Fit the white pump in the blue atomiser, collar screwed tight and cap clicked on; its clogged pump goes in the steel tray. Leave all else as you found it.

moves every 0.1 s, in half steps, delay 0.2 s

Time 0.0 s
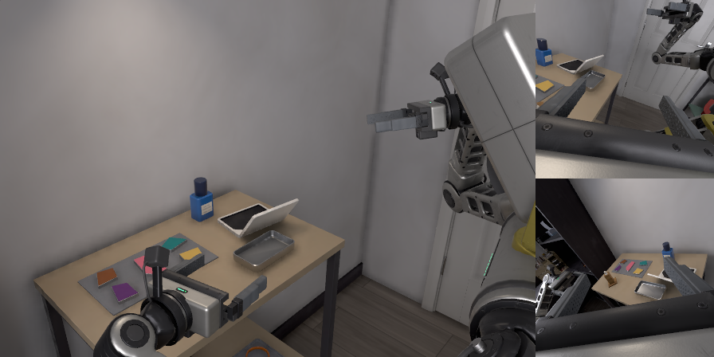C526 R551576473402517504508520598110e620630502 L485613400551512585586497449110e506642314

hold
R500494500 L500494500
R500482500e500482500 L500482500e500482500
R500466500e500466500 L500466500e500464500
R500452500e498452502 L500452500e498456500
R500452500e498452504 L500452500e498458502
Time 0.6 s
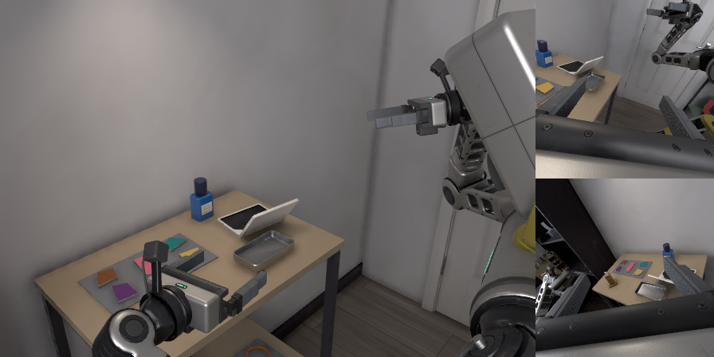C526 R551572473402517504508520598110e619626502 L485609400552512585586497448110e506638314

R500458500e500458500 L500458500e500460500
R500460500e500460500 L500460500e500458500
R500464500e500464498 L500464500e502460498
R500476500e505476494 L500476500e504468498
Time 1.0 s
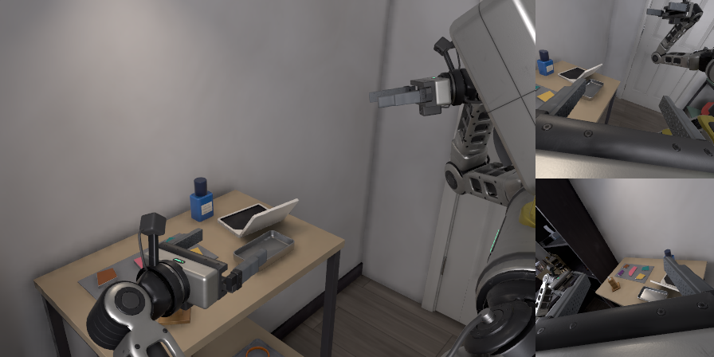C526 R551562473402517504508519598110e619615503 L485599400552512585586497448110e506628314

R500490500
L500500500
hold
hold
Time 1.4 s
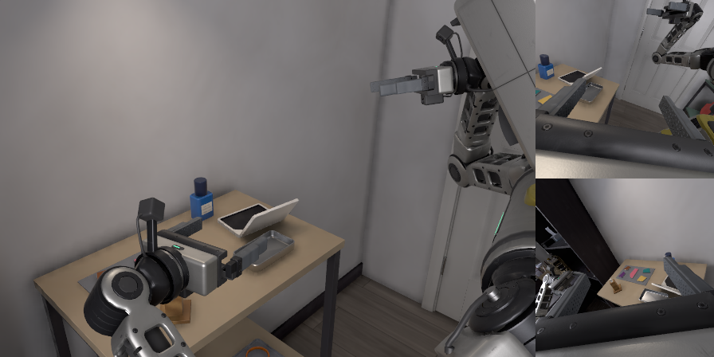C526 R551559473402517504508520598110e620613502 L485596400551512585586497449110e506624314

hold
B503500502
B514500512
B529501525
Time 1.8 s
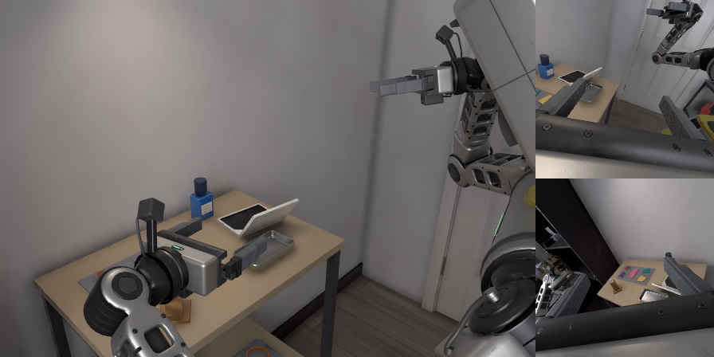C526 R551559473402517504507520598110e619613502 L485596400551512585586497449110e506624314

R494502501 B542501536
R494502499 L496502500 B547502540
B544501537
B532501527
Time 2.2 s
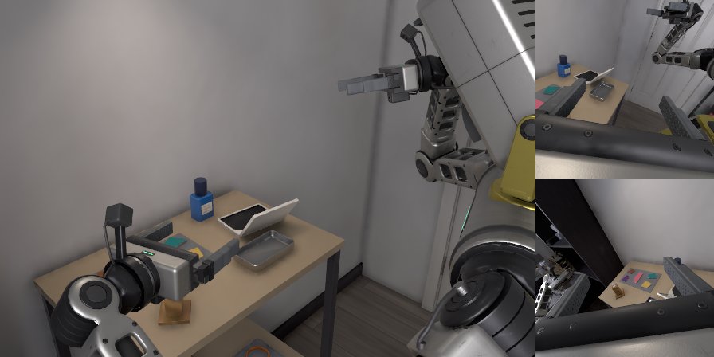C526 R524559475402518493497520598110e593612511 L467596396541512590591497459110e499624312

B515500513
hold
R508498501
hold
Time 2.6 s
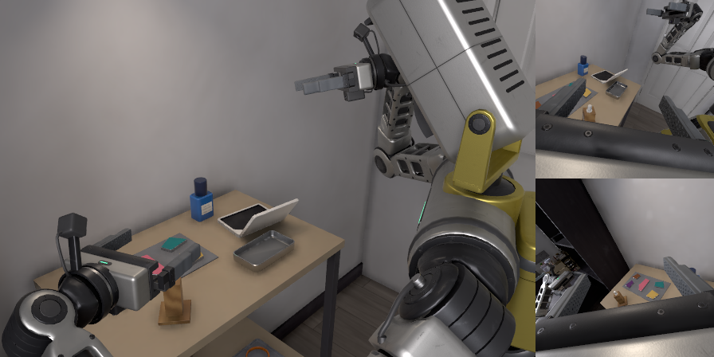C526 R516559475402517489493520598110e579612515 L462596394538512592592497462110e495624312

R498500500
L500500502
R500500500
hold
